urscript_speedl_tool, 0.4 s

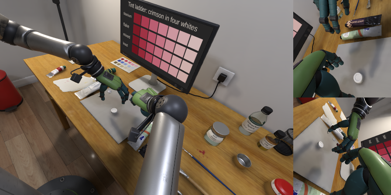R 39 393 349, 16 91 38, -68 -18 72, 79, tips 15 -1 124, 24 91 126, 6 95 125, -10 40 66, -21 39 60. L -90 444 443, 4 100 3, -100 4 8, 79, tips 15 1 124, 21 -92 126, 4 -95 125, -12 -94 122, -28 -91 108. Camera 520, 9 68 73, 99 -13 0

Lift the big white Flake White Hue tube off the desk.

speedl(in_tool([0.045, 0.156, 0.019, 0.67, 0.70, 0.97]), a=5) # right
rq_move(124) # right
set_thumb([0.000, 0.020, 0.000]) # right
set_index([0.000, -0.020, 0.000]) # right
set_middle([0.000, -0.039, 0.000]) # right
set_ring([0.000, 0.000, 0.000]) # right
set_little([0.000, 0.000, 0.000]) # right
speedl(in_tool([-0.110, 0.097, -0.048, -0.09, -0.51, 0.53]), a=5) # left
rq_move(103) # left
set_thumb([0.000, -0.017, -0.001]) # left
set_index([-0.001, 0.021, 0.001]) # left
set_middle([0.000, 0.022, -0.002]) # left
set_ring([0.000, 0.019, -0.001]) # left
set_little([0.000, 0.011, 0.000]) # left
